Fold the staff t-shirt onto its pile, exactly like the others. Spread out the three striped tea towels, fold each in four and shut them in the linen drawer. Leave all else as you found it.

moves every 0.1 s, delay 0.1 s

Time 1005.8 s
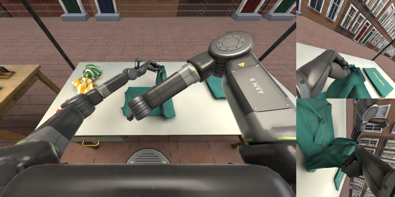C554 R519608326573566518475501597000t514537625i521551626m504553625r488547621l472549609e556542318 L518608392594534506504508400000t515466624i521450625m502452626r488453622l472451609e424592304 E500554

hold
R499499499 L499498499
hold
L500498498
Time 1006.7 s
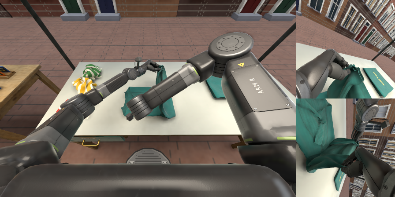C554 R518608326573566518475501597000t514537625i521551626m504553625r488547621l472549609e556542318 L518608392594534506504508400000t515466624i521450625m502452626r488453622l472451609e424592304 E500554

R503499499 L504498499 B500503500
R505499499 L505499499 B500505500
R506499499 L506499499 B500506500
R508499499 L508499499 B500508500
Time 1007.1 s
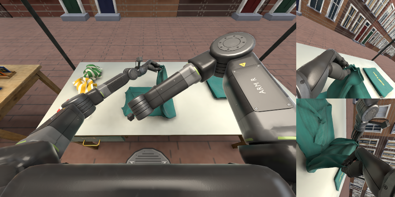C554 R520608327573566518475501597000t514537625i521551626m504553625r488547621l472549609e557542318 L519608392594534506503508400000t515466624i521450625m502452626r488453622l472451609e425592304 E500554

R510499499 L510498499 B500509500
R512499499 L512499499 B500511501
R513499499 L514499499 B500512501
R514499499 L514499499 B499513500
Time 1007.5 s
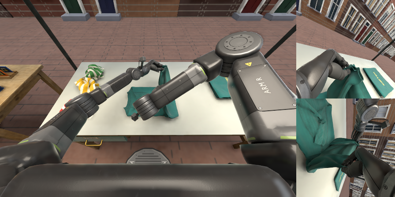C554 R525608327573566518475501597000t514537625i521551626m504553625r488547621l472549609e562541317 L524608392594534506503508400000t515466624i521450625m502452626r488453622l472451609e429592305 E500554

R515499499500500499500 L515498499 B499514500
R516499498 L516498498 B500515501
R516499499 L517498498 B500516501
R517499500e515495496 L516500500 B500516500
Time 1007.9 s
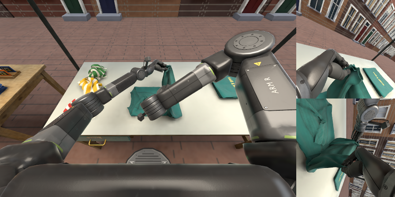C554 R531608327574565518475502597000t514537625i521551626m504553625r488547621l472549609e568540317 L530608392594534506503508400000t515466624i521450625m502452626r488453622l472451609e435592306 E500554

R517499499e516493496 L517499499 B500516500
R517499499 L517498499 B500516501
R517499499 L517498499 B500516501
R516499499 L517499499 B500515500
